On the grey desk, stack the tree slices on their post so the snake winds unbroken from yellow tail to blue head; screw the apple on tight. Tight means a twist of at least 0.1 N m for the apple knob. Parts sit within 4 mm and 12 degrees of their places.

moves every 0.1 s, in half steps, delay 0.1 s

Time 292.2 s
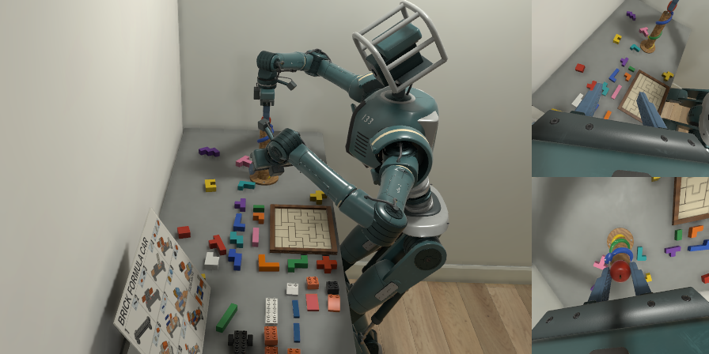C530 R507729738501600501503501400033e550693795 L505710622477571566595500533062e575700546

R500510500
R500506500
hold
hold
R500504500500532500500e502492500
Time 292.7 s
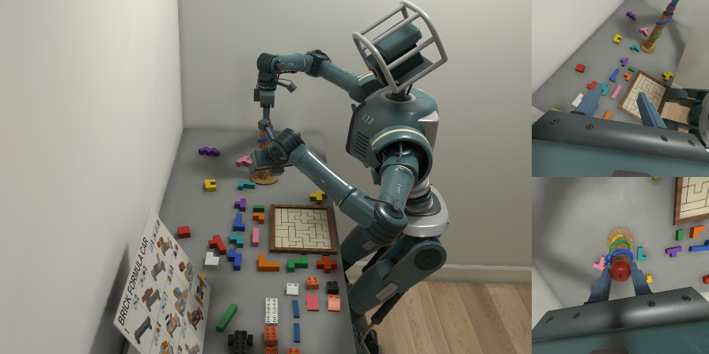C530 R507730738500600501503501400033e550694795 L505709622477571566595500533062e575700546

R500504500500566500500
R500504500500586500500
R500504500500598500500
R500504500500602500500
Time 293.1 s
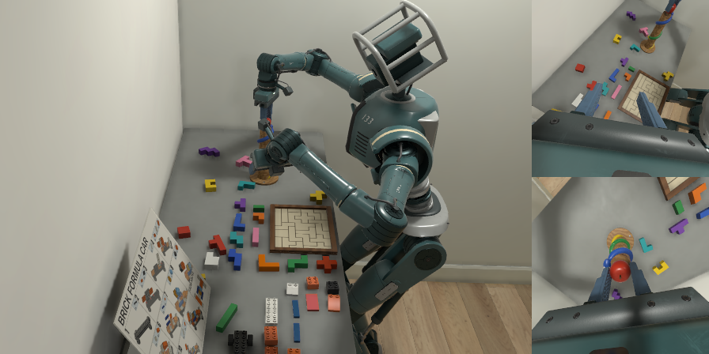C530 R507730738500600501455501411033e550693796 L505710622477571566595500533062e575700546

R500504500500606500500
R498504500500604500500e503494503
R498504500500602500500
R498504500500602500500
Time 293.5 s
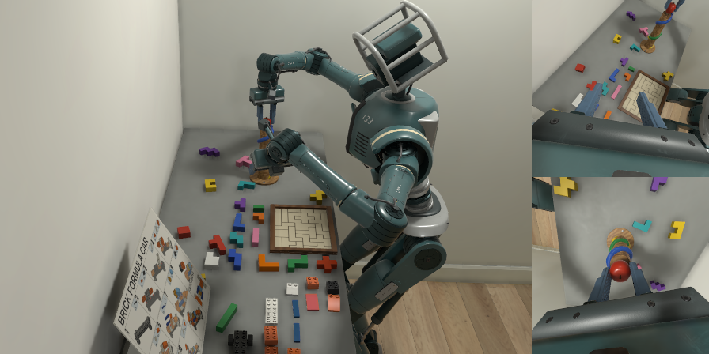C530 R507730738501600501405501468033e551692796 L505710622477571566595500533062e575700546

R498504500500606500500
R498504500500606500500e502494500
R498504500500604500500
R498504500500606500500
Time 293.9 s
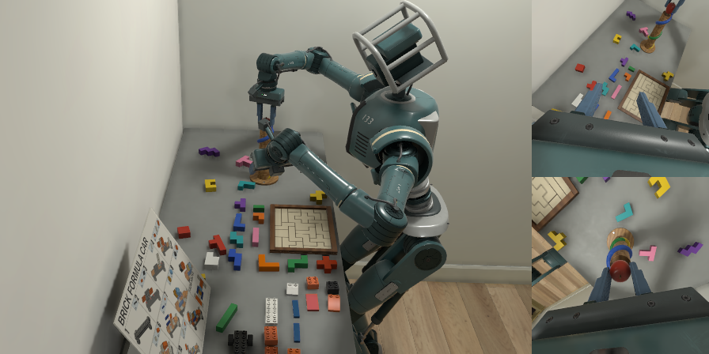C530 R507730738501600501410500544033e551691796 L505710622477571566595500533062e575700546

R498504500500604500500
R498504500500604500500e502492500
R498504500500604500500
R498504500500604500500
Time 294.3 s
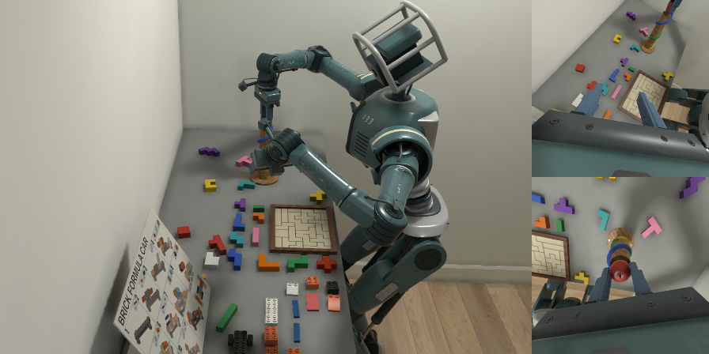C530 R507730738501600501466500594033e551690796 L505709622477571566595500533062e575700546

R498504500500606500500
R498504500500604500500e504490501
R498504500500604500500
R498504500502606500500
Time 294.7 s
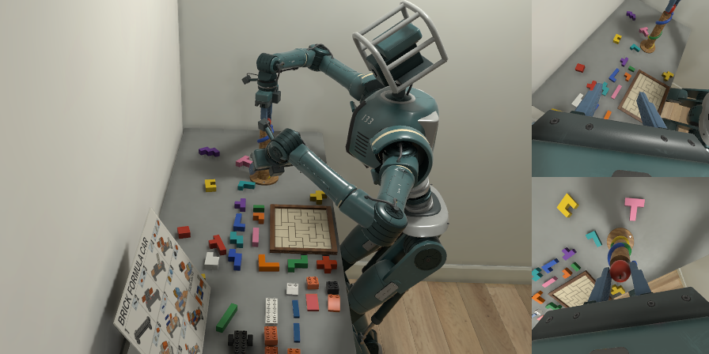C530 R507730738501600500542499591033e552688796 L505710622477571566595500533062e575700546

R498504500502604500500
R498504500500604500500
R498504501500602500500
R498504501500604500500e504488501
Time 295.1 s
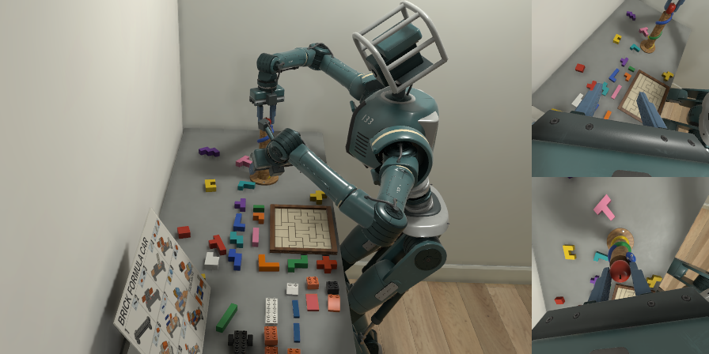C530 R507730738501600500593499536033e552688796 L505709622477571566595500533062e575701546

R498504500500600500500
R498504500500574500500
R498504500500548500500
R498504500500536500500
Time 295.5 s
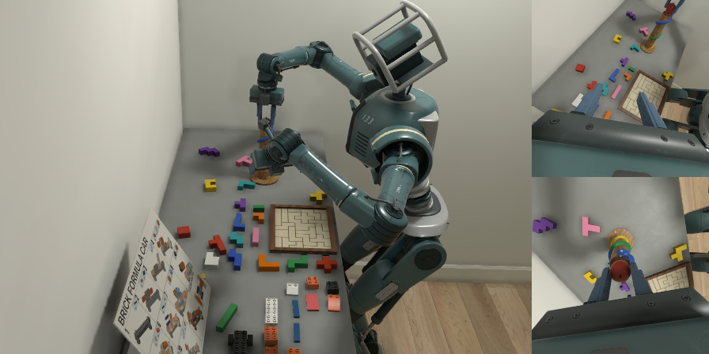C530 R507730738501600501597500474033e552686796 L505709622477571566595500533062e575700546

R498504500500532500500e502488499
R498504500500528500500e511458496
R498504500500518500500
hold
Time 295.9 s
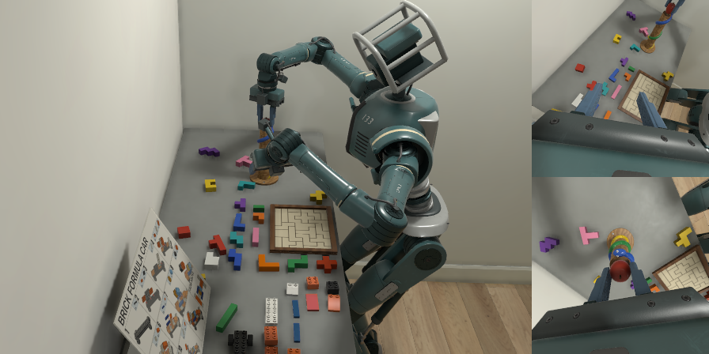C530 R507730738500600501589500454033e554681796 L505710622477571566595500533062e575700546

hold
R498504500500500500510
R498504500500500500509
hold
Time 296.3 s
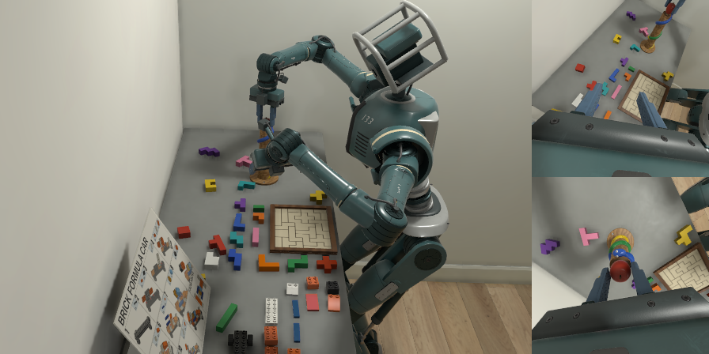C530 R507731738501600501588500453041e554680795 L505710622477571566594500533062e575700546

hold
R502498500500490500500
R500498500500460500500
R500500500500430500500
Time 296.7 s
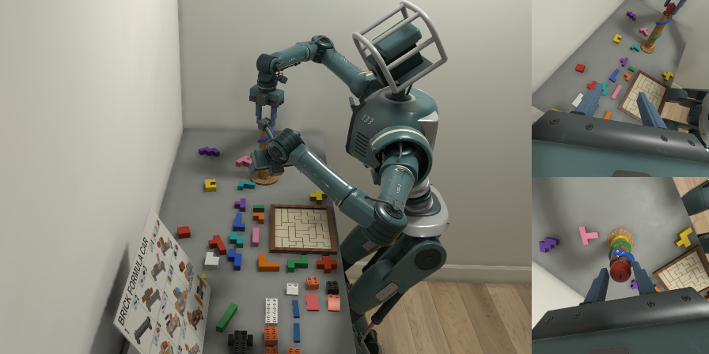C530 R507731738501600501591500459042e554680795 L505709622477571566595500533062e575700546

R500500500500412500500
R500500502500402500500e500502500
R500500502500396500500
R500500500500396500500
